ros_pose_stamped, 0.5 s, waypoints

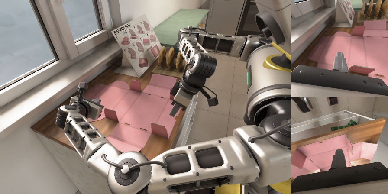R 311 70 104, 33 8 -94, -1 100 8, 0. L 634 111 87, 27 -85 -46, -94 -13 -32, 0. Base. Camera 199 489 525, 37 -69 -63, -90 -43 -5
right_pose: {position: {x: 0.3109, y: 0.0698, z: 0.1038}, orientation: {x: 0.003, y: 0.985, z: 0.042, w: 0.170}}
right_gripper: {position: 0.0000}
left_pose: {position: {x: 0.6339, y: 0.1113, z: 0.0872}, orientation: {x: 0.585, y: -0.622, z: 0.471, w: 0.224}}
left_gripper: {position: 0.0000}
base: {forward: 0.0000, left: 0.0000, turn_left: 0.000}

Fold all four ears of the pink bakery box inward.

right_pose: {position: {x: 0.2931, y: 0.1224, z: 0.0513}, orientation: {x: 0.002, y: 0.975, z: 0.046, w: 0.216}}
left_pose: {position: {x: 0.6355, y: 0.1129, z: 0.0509}, orientation: {x: 0.631, y: -0.456, z: 0.510, w: 0.366}}
base: {forward: -0.0001, left: -0.0001, turn_left: 0.000}
